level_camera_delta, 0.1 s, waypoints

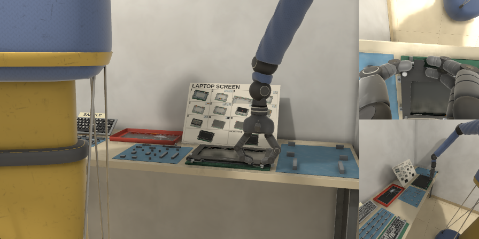R 278 429 1476, -2 100 -5, -96 -1 28, 30, tips 0 -27 158, 15 25 160, -15 26 158. Base. Camera 442, 0 18 98, 100 0 0

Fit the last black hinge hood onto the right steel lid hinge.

R500494499506500498502t500500500i500500500m500506504 B500500500
